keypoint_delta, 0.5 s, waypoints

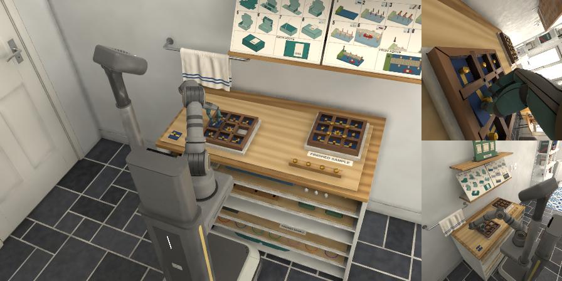R -116 1270 1498, 7 97 -24, 99 -10 -13, 6, tips 12 30 105, 18 49 106, 3 48 106. Base. Camera 1341, -7 68 73, 99 11 0

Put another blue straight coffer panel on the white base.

R508511479493505535481509536t500504499i500498499m500498499 B500500500
